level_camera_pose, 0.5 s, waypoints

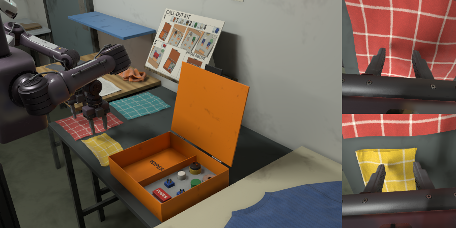R -369 816 1499, 1 100 0, 80 0 60, 50. L -491 817 1663, 0 100 -1, 80 0 60, 48. Base. Camera 1646, -2 45 89, 100 6 0
R408704625501600500580500560050 L377704666500600499580500560048 B500500500

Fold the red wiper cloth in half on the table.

R403709642500600500580500560050 L372709683501600500580499560051
